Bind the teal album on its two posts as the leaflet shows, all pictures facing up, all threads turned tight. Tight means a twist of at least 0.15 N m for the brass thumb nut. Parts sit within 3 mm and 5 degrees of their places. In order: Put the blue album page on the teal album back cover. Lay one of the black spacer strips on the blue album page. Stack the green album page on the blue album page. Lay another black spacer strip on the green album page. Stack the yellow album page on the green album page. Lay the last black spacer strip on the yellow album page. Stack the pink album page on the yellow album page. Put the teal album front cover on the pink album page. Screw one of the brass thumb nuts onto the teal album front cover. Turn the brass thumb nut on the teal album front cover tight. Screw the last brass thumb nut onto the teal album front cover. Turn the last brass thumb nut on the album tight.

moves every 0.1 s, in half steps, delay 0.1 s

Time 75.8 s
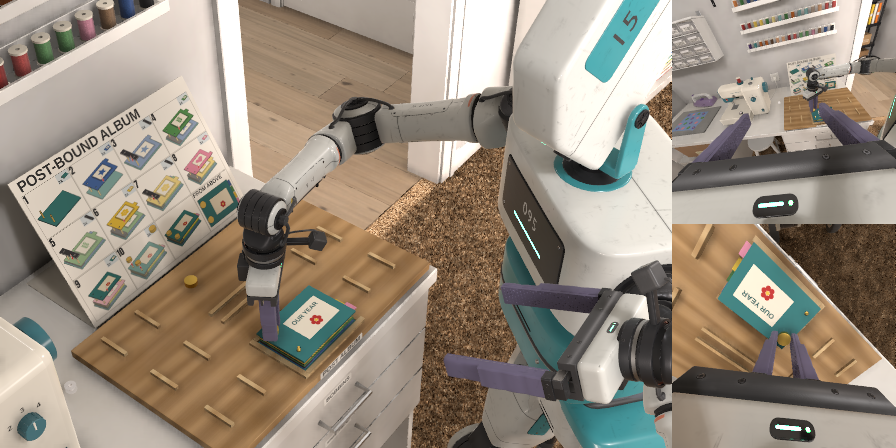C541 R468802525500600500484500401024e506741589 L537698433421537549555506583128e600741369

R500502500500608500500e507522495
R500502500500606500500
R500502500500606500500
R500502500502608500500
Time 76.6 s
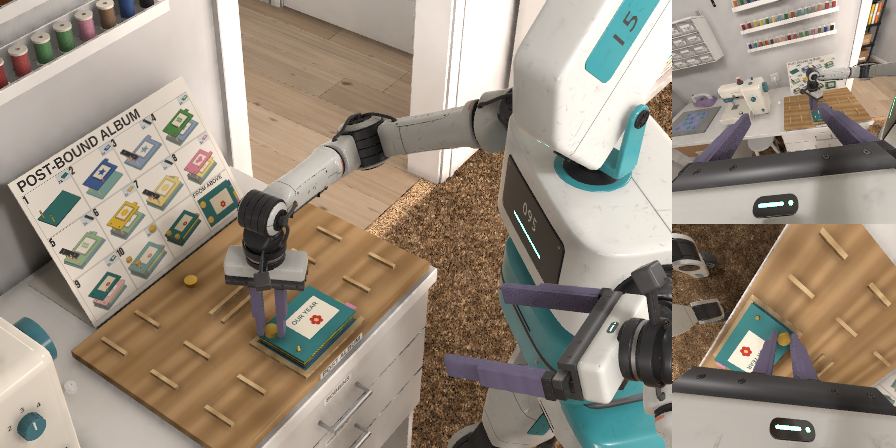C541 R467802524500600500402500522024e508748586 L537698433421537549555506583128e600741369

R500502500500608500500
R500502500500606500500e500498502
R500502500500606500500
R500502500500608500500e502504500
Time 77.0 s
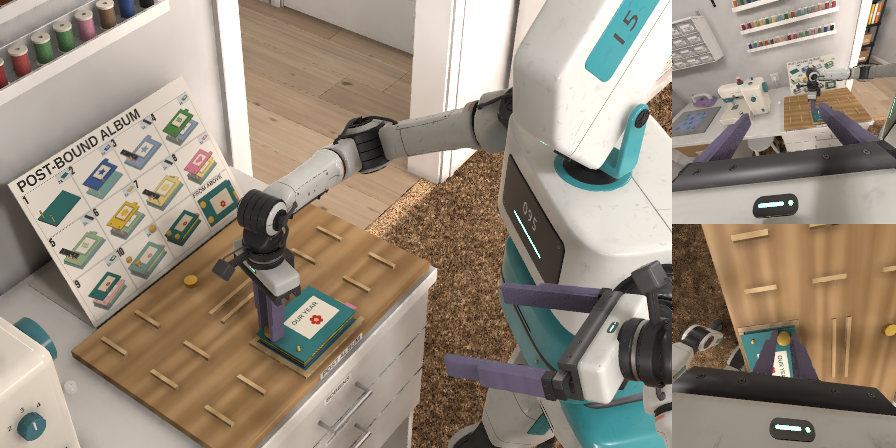C541 R467802525500600500448500586024e508749586 L537698433421537549555506583128e600741369

R500502500500608500500e500496504
R500502500500606500500
R500502500500606500500e500502500
R500502500500608500500e500498502
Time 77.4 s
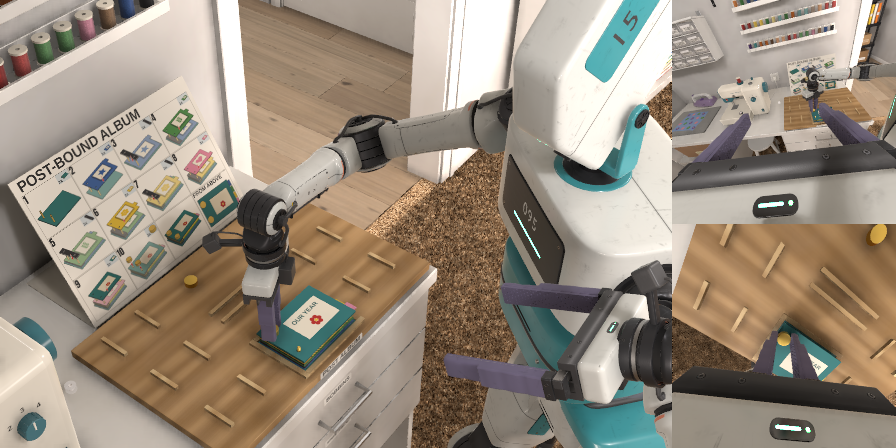C541 R467802525500600500527500596024e508749586 L537698433421537549555506583128e600741369

R500502500500608500500
R500502500500608500500e500500500
R500502500500606500500
R500502500500606500500
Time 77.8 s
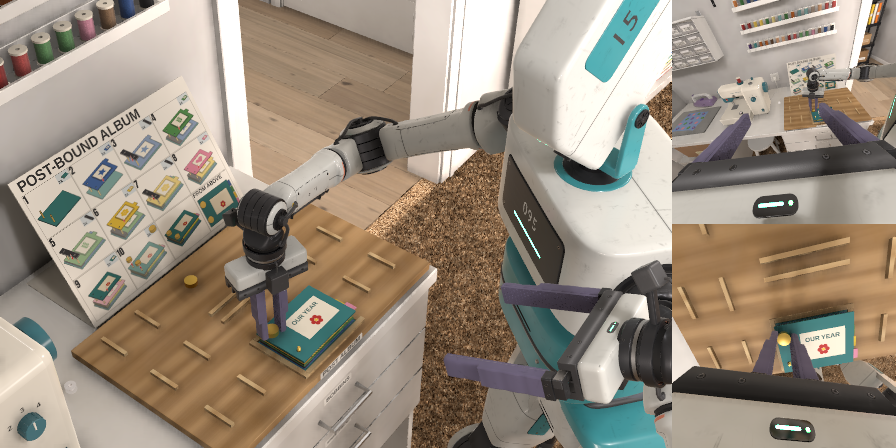C541 R467803525500600500588500547024e508749586 L537698433421537549555506583128e600741369

R500502500502602500510
R500502500500570500509
R500502500500536500500
hold
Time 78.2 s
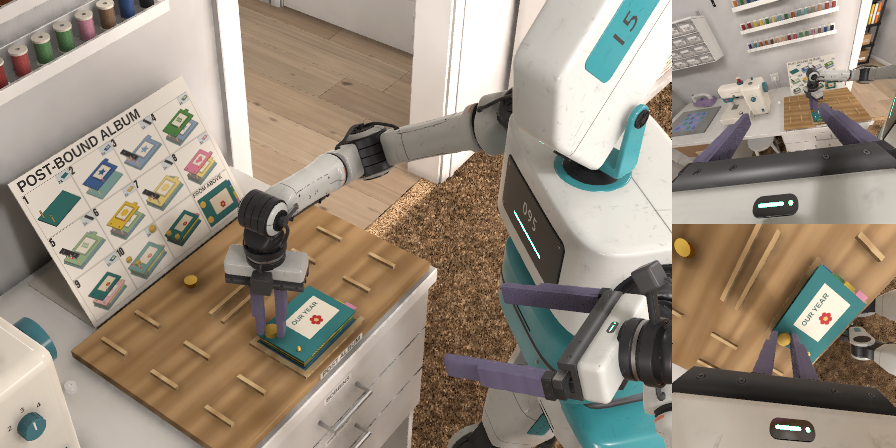C541 R467803525500600500598500480024e509752585 L537698433421537549555506583128e600741369

R500500500
R500498500500500500500
hold
hold
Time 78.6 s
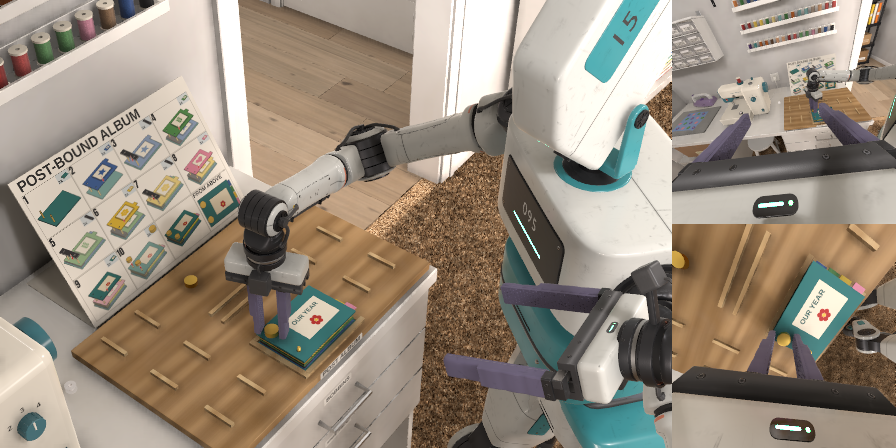C541 R468803525500600500596500474033e509752585 L537698433421537549555506583128e600741369

hold
R500500500500454500500
R500500500500408500500
R500500500500392500500
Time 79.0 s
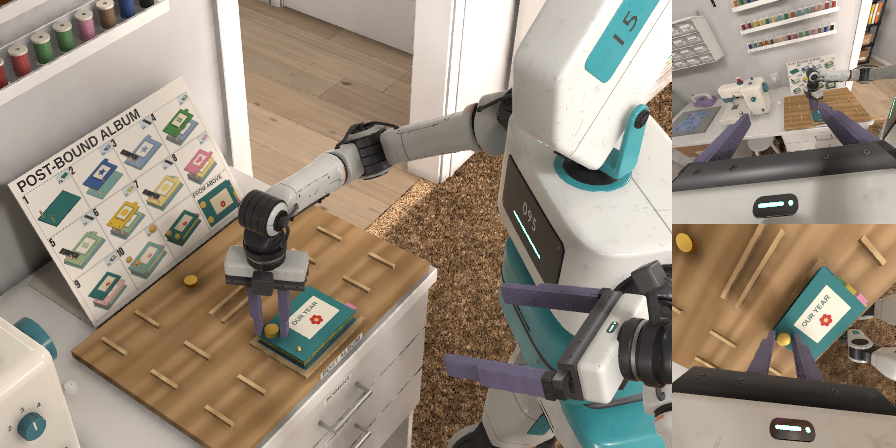C541 R468803525500600500600500497033e509752585 L537698433421537549555506583128e600741369

R500500500500392500500
R500500500500392500500
R500500500500392500500
R500500500500392498500
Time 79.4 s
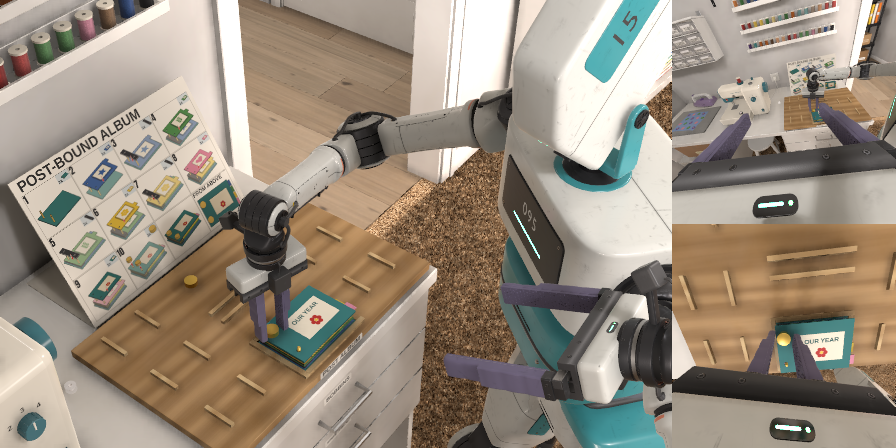C541 R468803525500600500570500571033e508747587 L537698433421537549555506583128e600741369

R500500500500392498500
R500500500498392500500
R500500500498392500500
R500498500500392500500
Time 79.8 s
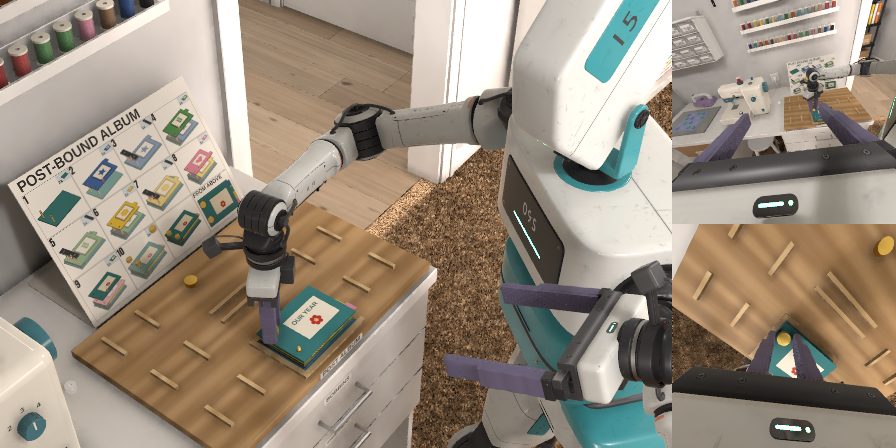C541 R468803525500600500496500600033e506743588 L537698433421537549555506583128e600741369

R500500500500392500500
R500500500500392500500
R500500500500392500500
R500500500500392500500
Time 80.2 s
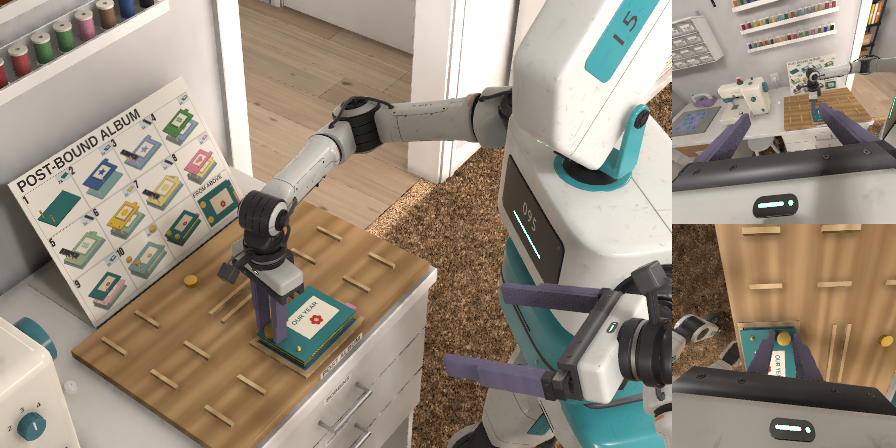C541 R468803525500600500424500565033e505740589 L537698433421537549555506583128e600741369

R500500500500392498500
R500500500498392498500
R500500500498392500500
R500498500500392500500
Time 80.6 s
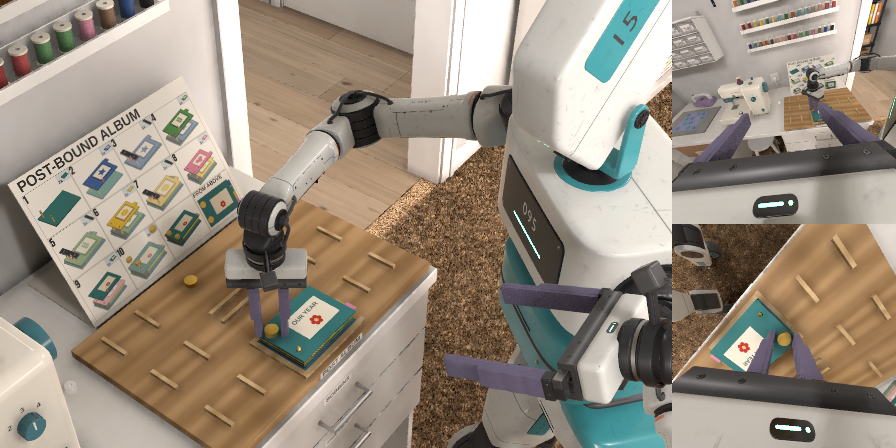C541 R468803525500600500401500489033e505737590 L537698433421537549555506583128e600741369

R500500500500392500500
R498500500500392500500
R500500502500392500500
R500500500500392500500
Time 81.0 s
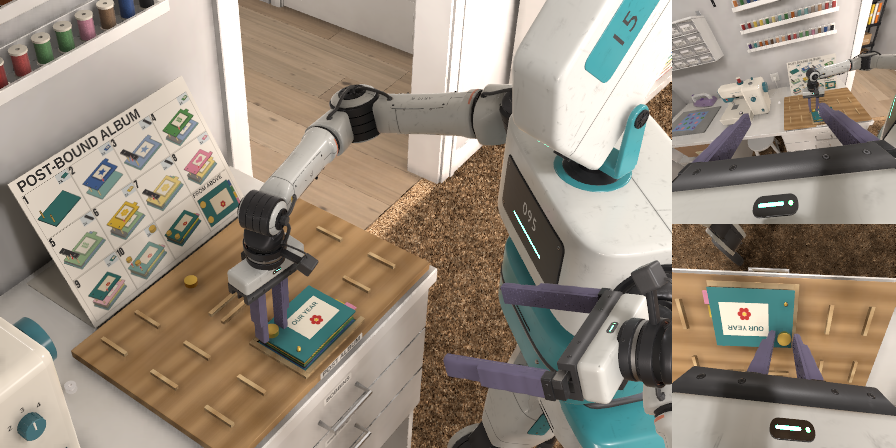C541 R467803525500600500440500420033e504735590 L537698433421537549555506583128e600741369

R500500500500392500500
R500498500500392500500
R500500500500392500500
R500500500500392500500
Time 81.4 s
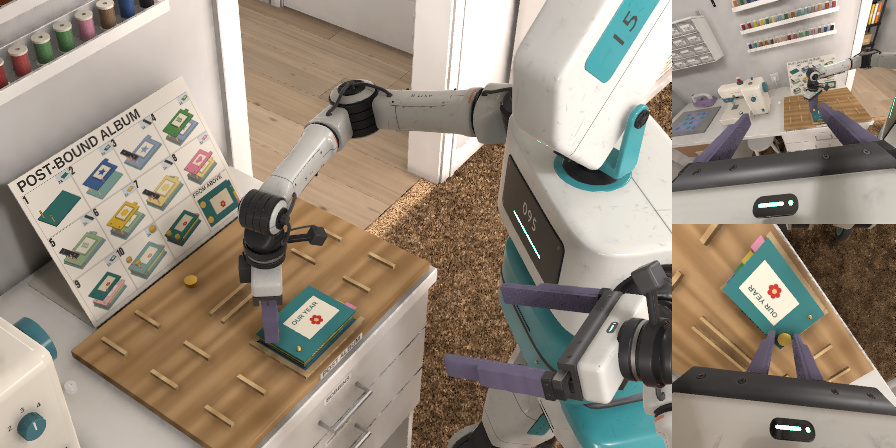C541 R468803525500600500517500402033e504733591 L537698433421537549555506583128e600741369

R500500500500398500479
R500500500502430500500
R500500500502464500500
hold
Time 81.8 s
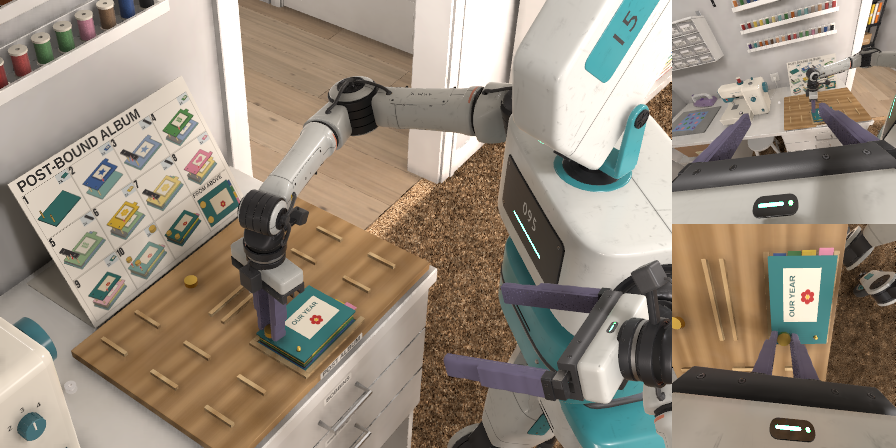C541 R468803525500600500572500430024e503731591 L537698433421537549555506583128e600741369

R500500500500498500500
R500500500500500500500
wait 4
R500500500500546500500
R500500500500590500500
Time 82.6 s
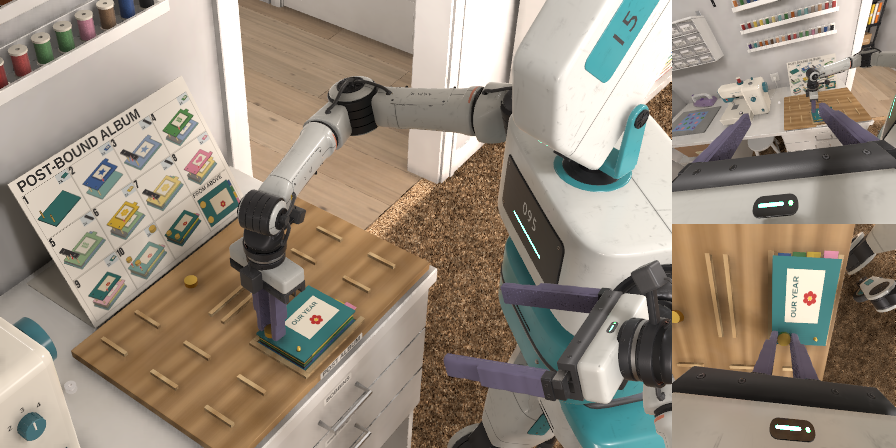C541 R468803525500600500574500433024e503731591 L537698433421537549555506583128e600741369

R500500500500606500500
R500500500500608500500
R500500500500608500500
R500500500500608500500
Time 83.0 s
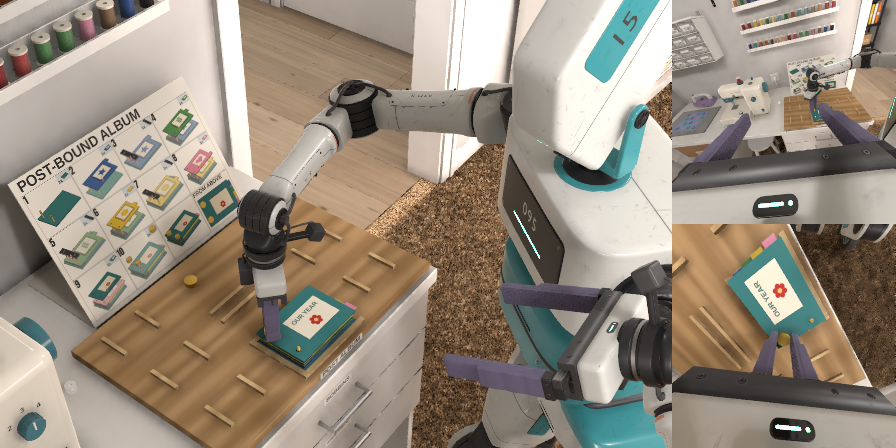C541 R468803525500600500509500400024e504733590 L537698433421537549555506583128e600741369

R500500500500608500500
R500500500500608500500
R500500500500608500500
R500500500500608500500
